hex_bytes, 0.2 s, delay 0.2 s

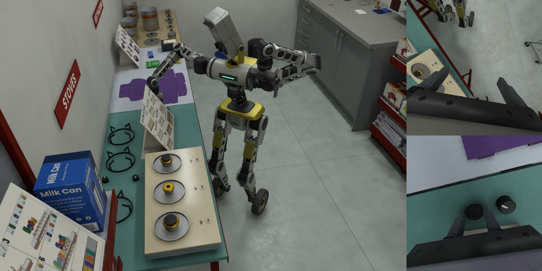R -402 1263 1957, 2 99 -12, 99 0 14, 38. L 225 795 1340, 0 100 0, 84 0 -54, 110. Base. Camera 1285, -4 61 79, 100 6 0

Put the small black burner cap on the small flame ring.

8087B1691800800800BDB800800800800800800000800800800
